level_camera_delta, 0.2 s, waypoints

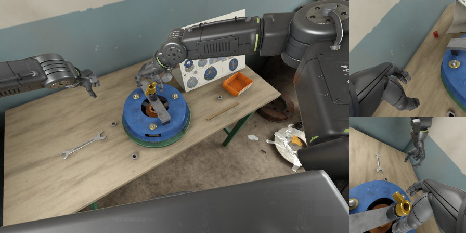R -90 425 391, 0 100 0, -96 0 26, 72, tips 13 -3 104, 20 81 105, 6 81 106, -8 34 56, -18 33 50. L -307 441 393, 0 100 0, 16 0 -99, 43, tips 13 -12 105, 20 -67 105, 5 -67 106, -8 -34 55, -18 -33 50. Base. Camera 1453, 0 85 52, 100 0 0

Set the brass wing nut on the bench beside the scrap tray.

R500499500500500500497t500503500i500497500m500498500r500500500l500500500 L500500500500500500502t500502500i500499500m500498500r500500500l500500500 B500500500
